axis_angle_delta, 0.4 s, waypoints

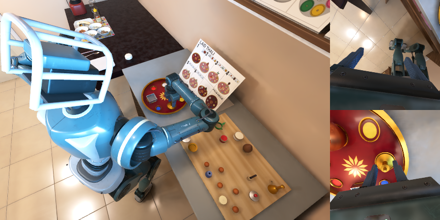R 462 -122 42, 1 0 -100, -53 -85 -1, 41. L 247 329 238, 0 0 -100, 0 -100 0, 110. Base. Camera -77 -417 848, 48 31 -82, 53 -85 -1

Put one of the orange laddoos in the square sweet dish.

right position: 0.0 0.0 0.8; gripper: 4.8
base: 0.0 0.0 0.0
